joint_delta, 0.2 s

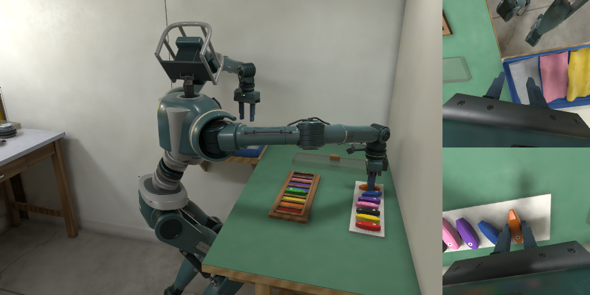R joints 102 46 -116 57 -73 81 -132, 569 -417 21, -2 0 -100, 65 76 -1, 22. L joints 125 34 -95 120 -57 88 -69, 315 88 189, -1 -1 -100, -45 89 0, 45. Torso joints 265. Base. Camera -375 -1331 658, 34 87 -36, 93 -38 -3

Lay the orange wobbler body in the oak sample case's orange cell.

R509501502501500511501497 B500500500
